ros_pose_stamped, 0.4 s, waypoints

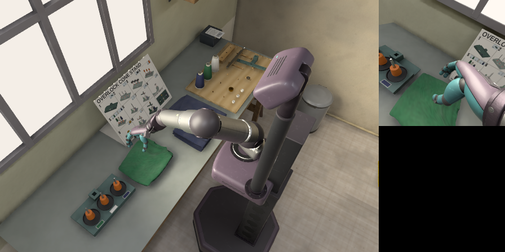R 504 228 154, -3 31 -95, 99 16 2, 59, tips 15 10 124, 24 84 126, 6 84 125, -10 40 66, -21 39 60. Base. Camera -130 773 1363, 33 -51 -79, -84 -54 1
pose: {position: {x: 0.5043, y: 0.2275, z: 0.1538}, orientation: {x: -0.639, y: -0.753, z: -0.108, w: 0.112}}
gripper: {position: 0.0585}
thumb: {thumb_x: 0.0152, thumb_y: 0.0102, thumb_z: 0.1245}
index: {index_x: 0.0236, index_y: 0.0836, index_z: 0.1255}
middle: {middle_x: 0.0061, middle_y: 0.0838, middle_z: 0.1249}
ring: {ring_x: -0.0097, ring_y: 0.0403, ring_z: 0.0662}
little: {little_x: -0.0214, little_y: 0.0391, little_z: 0.0598}
base: {forward: 0.0000, left: 0.0000, turn_left: 0.000}

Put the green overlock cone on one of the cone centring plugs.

pose: {position: {x: 0.5124, y: 0.0631, z: 0.1592}, orientation: {x: -0.711, y: -0.693, z: -0.089, w: 0.079}}
gripper: {position: 0.0586}
thumb: {thumb_x: 0.0152, thumb_y: 0.0097, thumb_z: 0.1245}
index: {index_x: 0.0236, index_y: 0.0827, index_z: 0.1255}
middle: {middle_x: 0.0061, middle_y: 0.0836, middle_z: 0.1251}
ring: {ring_x: -0.0096, ring_y: 0.0402, ring_z: 0.0655}
little: {little_x: -0.0210, little_y: 0.0384, little_z: 0.0594}
base: {forward: 0.0000, left: -0.0001, turn_left: 0.000}
